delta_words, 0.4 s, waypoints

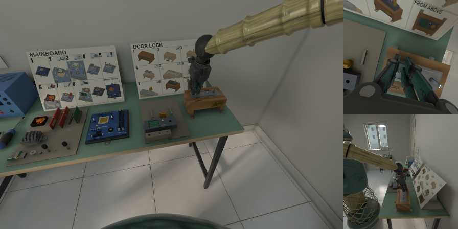R 118 427 658, -6 97 25, 97 0 22, 14. Camera 1342, 0 68 73, 100 0 0

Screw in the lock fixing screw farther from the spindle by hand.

R left 10 near 6 ccw 43
